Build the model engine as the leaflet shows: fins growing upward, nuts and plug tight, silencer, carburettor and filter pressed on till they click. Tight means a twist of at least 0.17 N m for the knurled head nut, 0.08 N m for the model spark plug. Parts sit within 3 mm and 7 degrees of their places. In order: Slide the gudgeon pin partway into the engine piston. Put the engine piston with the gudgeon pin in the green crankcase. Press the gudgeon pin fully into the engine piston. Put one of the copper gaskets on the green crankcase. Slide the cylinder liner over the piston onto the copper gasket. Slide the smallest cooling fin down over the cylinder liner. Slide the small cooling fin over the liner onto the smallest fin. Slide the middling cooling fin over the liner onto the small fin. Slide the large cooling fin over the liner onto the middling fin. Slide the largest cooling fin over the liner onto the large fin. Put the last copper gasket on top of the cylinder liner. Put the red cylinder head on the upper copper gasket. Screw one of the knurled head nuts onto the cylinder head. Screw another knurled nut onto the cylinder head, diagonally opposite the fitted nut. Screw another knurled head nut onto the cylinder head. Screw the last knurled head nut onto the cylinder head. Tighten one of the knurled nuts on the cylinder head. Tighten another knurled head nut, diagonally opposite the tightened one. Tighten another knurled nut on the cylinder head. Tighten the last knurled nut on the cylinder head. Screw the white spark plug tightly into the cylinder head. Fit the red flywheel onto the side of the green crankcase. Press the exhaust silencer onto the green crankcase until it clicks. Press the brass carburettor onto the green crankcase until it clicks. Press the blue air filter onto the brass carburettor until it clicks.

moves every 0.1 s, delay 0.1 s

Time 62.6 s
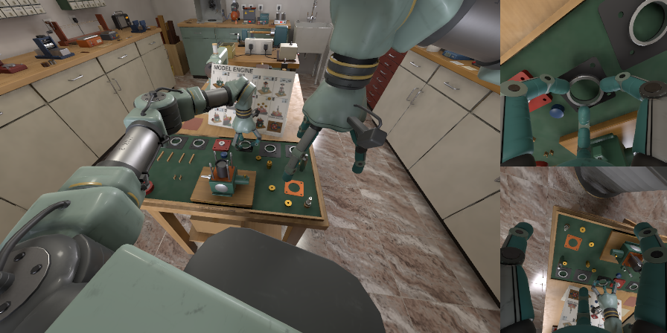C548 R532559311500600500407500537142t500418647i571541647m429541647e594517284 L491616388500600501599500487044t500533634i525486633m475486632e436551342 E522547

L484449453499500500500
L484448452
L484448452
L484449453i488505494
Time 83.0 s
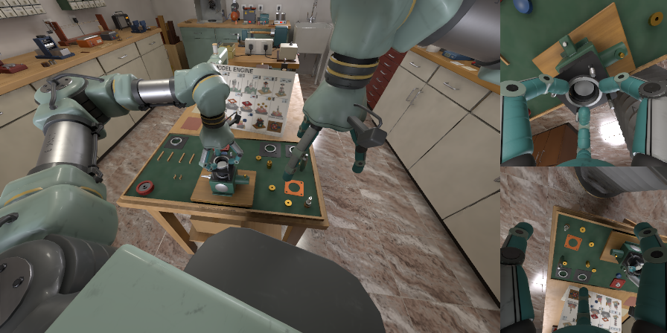C548 R532559311500600500407500537142t500418647i571541647m429541647e594517284 L475596342500600501599500487044t500531634i526485632m473486632e406542332 E522547

hold
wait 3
L500500499
hold
hold
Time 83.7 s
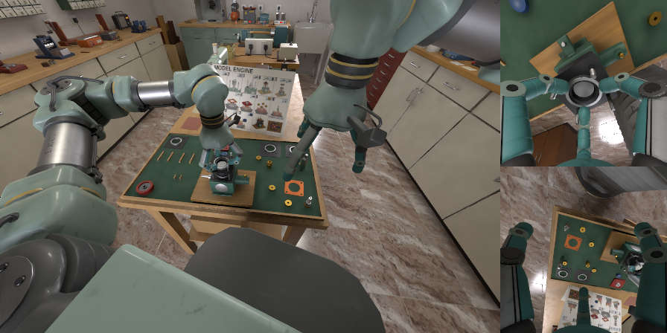C548 R532559311500600500407500537142t500418647i571541647m429541647e594517284 L475597342501600500599499487044t500531634i526485632m473486632e405543332 E522547

hold
L500499498
L500504498499500498500
L500509498498501497500
L500515498
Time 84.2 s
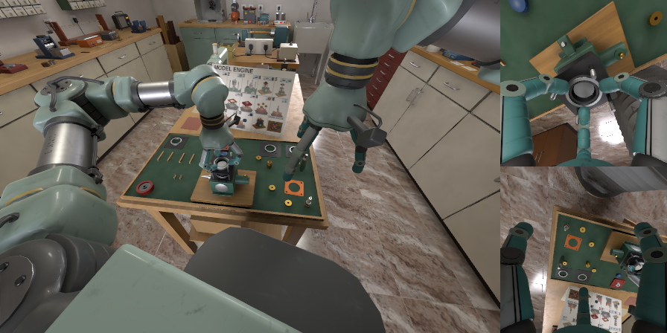C548 R532559311500600500407500537142t500418647i571541647m429541647e594517284 L475597342501600500599499487044t500531634i526485632m473486632e405543332 E522547

L500517499
L500516499
L500512499t500495498i494503498m507504497
L500507499t500498499i498501499m502501499
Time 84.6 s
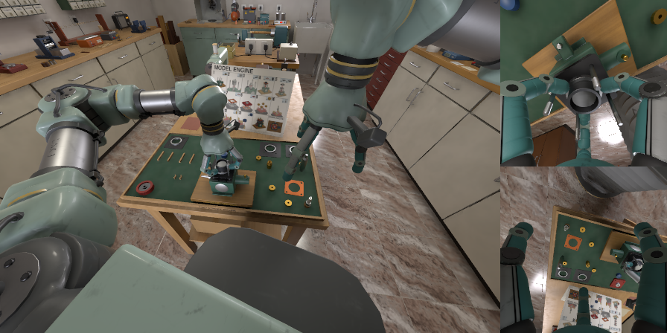C548 R532559311500600500407500537142t500418647i571541647m429541647e594517284 L475603342503600498599496486044t500531634i526485632m473486632e404547331 E522547

Lt500501501i501500500m499500500
Lt500502502i502499501m498499501
Lt500504504i503498502m497498502
Lt500504504m498498502
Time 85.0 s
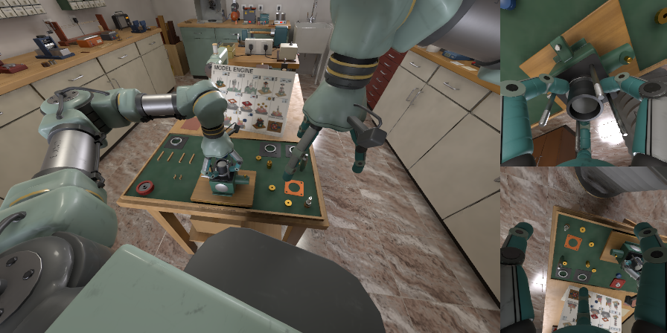C548 R532559311500600500407500537142t500418647i571541647m429541647e594517284 L475605342504600498599496486047t500533635i527485632m472486633e404548331 E522547

Lt500501502i502498502
Lt500498498m499498501
hold
Li500499501
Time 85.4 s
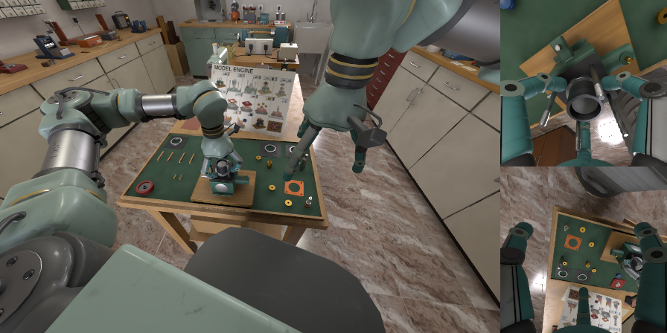C548 R532559311500600500407500537142t500418647i571541647m429541647e594517284 L475605342504600498599496486051t500534637i529484634m470485634e404548331 E522547

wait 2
L500491498t500500501m500498500
L500482498
L500469498
L500460498i499500499
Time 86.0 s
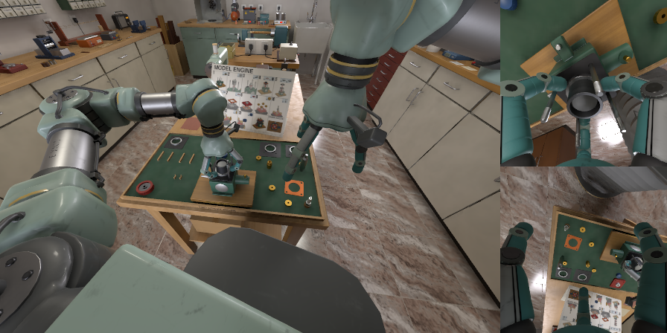C548 R532559311500600500407500537142t500418647i571541647m429541647e594517284 L475603342504600498599496486051t500533636i529483635m470484635e404547331 E522547

L501455499m501499500
L500456499
L500463499i499499499
L500472499t500501500i501499501m500499501
